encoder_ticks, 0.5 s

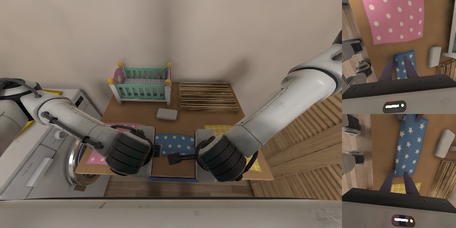R joints 103 19 -118 143 -119 80 42, 304 -96 17, 37 -3 -93, 93 -5 37, 35. L joints 80 25 -100 140 53 -97 23, 315 72 18, 37 -2 -93, 93 -5 37, 34. Torso joints 391. Base. Head 0 52. Camera 145 0 465, 62 0 -79, 0 -100 0
3216,2267,701,3675,689,2959,2523,35,2959,2329,912,3642,2655,945,2306,34,391,0,0,2048,2048,2640

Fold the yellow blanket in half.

3257,2296,735,3678,762,2937,2479,40,2982,2328,958,3638,2730,936,2291,39,391,0,0,2048,2048,2640
